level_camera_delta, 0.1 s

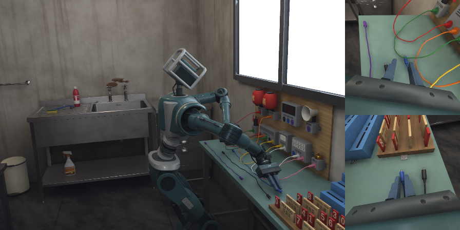R 470 685 1393, 26 64 -72, -94 -1 -35, 12. L 347 646 1973, 21 64 74, 96 1 -27, 32. Base. Camera 717, -1 22 98, 100 4 0

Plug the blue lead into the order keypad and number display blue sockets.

R499501496500501500489 L500500500 B500500500
